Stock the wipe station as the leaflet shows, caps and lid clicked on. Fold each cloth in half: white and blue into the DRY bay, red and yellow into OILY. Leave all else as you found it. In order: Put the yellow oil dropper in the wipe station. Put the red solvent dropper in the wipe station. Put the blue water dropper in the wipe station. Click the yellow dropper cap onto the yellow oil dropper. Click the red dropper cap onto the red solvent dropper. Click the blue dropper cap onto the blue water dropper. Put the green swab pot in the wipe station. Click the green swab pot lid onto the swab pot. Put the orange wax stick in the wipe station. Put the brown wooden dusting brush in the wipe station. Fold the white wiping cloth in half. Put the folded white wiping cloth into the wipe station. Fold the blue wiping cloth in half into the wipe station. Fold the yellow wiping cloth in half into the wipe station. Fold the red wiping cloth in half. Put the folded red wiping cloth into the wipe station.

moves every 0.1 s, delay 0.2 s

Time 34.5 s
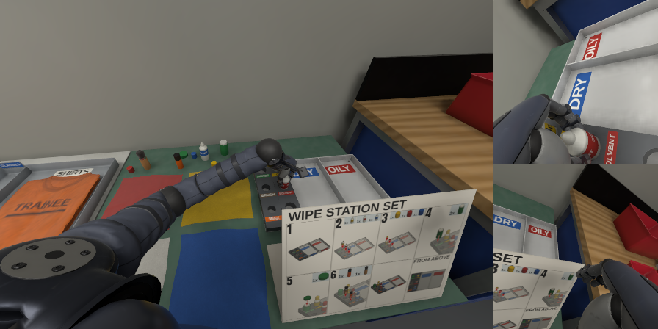C543 R607557280500600500541500591096t515488623i521606624m504606625r487607622l472604602e640544199 L542624363501600501432501426028t514477624i524433626m506434625r490457556l478458551e452604324 E524544

Lt500501500i500499500m500499500
Lt500503500i500497500m500497500
Lt500503500i500496500m500496500
Lt500506500i500491500m500491500r500501502l500501501
Lt501509500i500488500m500487500r500501504l500502504
Lt501507500m500490500r500503505l501503504
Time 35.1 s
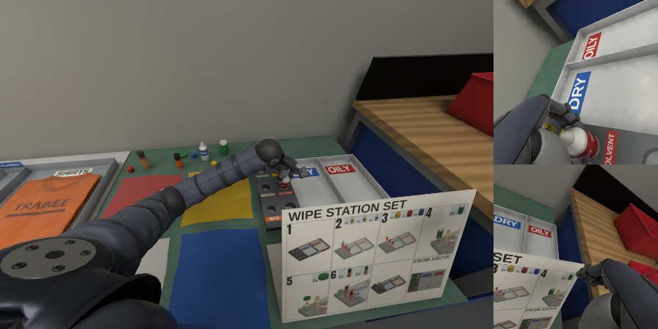C543 R607557280500600500541500591096t515488623i521606624m504606625r487607622l472604602e640544199 L542625362500600500432500426036t514481624i524429626m506430625r490457556l478458551e452605324 E524544

Lr500501506l501501505
Lt500501500
Lr500500504l500500502
Ll500500502
Lr500500502
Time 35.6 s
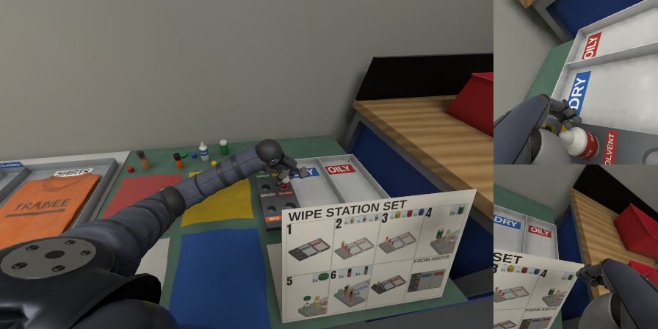C543 R607557280500600500541500591096t515488623i521606624m504606625r487607622l472604602e640544199 L542625362500600500432500426055t515488624i524418626m506419625r490459563l479460557e452605324 E524544

Li499500500r500500502l500500502
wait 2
L500494500l501500501
L500486500
L500479500
L500474500
